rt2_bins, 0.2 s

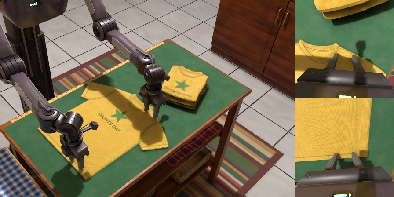R 622 -220 23, 0 0 -100, 100 1 0, 45. L 620 173 23, 0 0 -100, 100 1 0, 45. Base. Camera 1338 -623 1121, -49 53 -69, 69 72 6

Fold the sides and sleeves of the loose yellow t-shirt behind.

0 128 128 126 128 128 128 151 128 128 126 128 128 128 151 128 128 128
